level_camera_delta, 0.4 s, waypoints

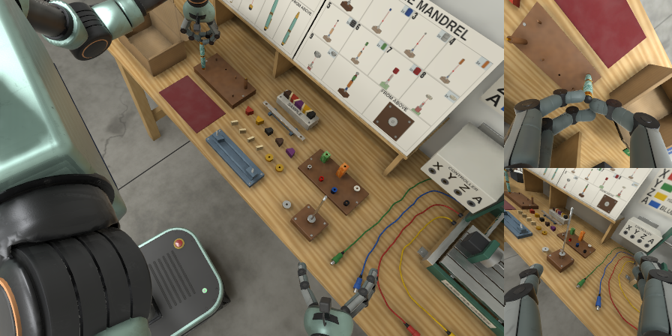R 209 735 116, 34 36 87, 90 -38 -19, 126, tips 0 -75 146, 12 74 147, -12 74 147. L -125 785 828, -2 100 3, -100 -3 5, 0, tips 0 10 132, 12 -12 133, -12 3 127. Base. Camera 927, 4 90 44, 100 -4 0

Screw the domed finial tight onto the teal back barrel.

R500500499500500500500 L501496500500501500500t500489492i500516490m500501499 B500500500
